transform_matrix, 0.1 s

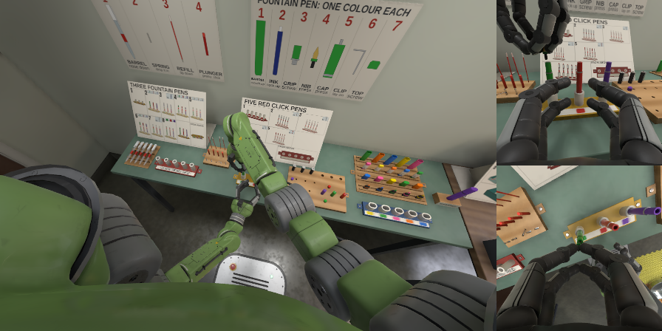R 507 144 132, 0 0 -100, -37 -93 0, 2, tips 18 -9 147, 18 8 147, -18 6 146, -18 -6 146. L 457 81 64, 99 -15 -2, -15 -99 0, 25, tips 18 20 147, 18 -21 146, -18 -20 146, -18 21 147. Base. Camera 99 17 838, 51 11 -86, 22 -98 0
right matrix: 0.930 -0.368 0.000 0.507 -0.368 -0.930 0.001 0.144 -0.001 -0.001 -1.000 0.132; gripper: 0.002; thumb: 0.018 -0.009 0.147; index: 0.018 0.008 0.147; middle: -0.018 0.006 0.146; ring: -0.018 -0.006 0.146
left matrix: 0.017 -0.148 0.989 0.457 -0.002 -0.989 -0.148 0.081 1.000 0.000 -0.017 0.064; gripper: 0.025; thumb: 0.018 0.020 0.147; index: 0.018 -0.021 0.146; middle: -0.018 -0.020 0.146; ring: -0.018 0.021 0.147
base: 0.000 0.000 0.000

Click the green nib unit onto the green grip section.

right matrix: 0.930 -0.368 -0.001 0.507 -0.368 -0.930 0.002 0.142 -0.001 -0.002 -1.000 0.126; gripper: 0.000; thumb: 0.018 -0.002 0.144; index: 0.018 -0.003 0.142; middle: -0.018 -0.002 0.142; ring: -0.018 0.002 0.142
left matrix: 0.017 -0.148 0.989 0.457 -0.003 -0.989 -0.148 0.081 1.000 -0.001 -0.017 0.064; middle: -0.018 -0.020 0.147; ring: -0.018 0.020 0.147
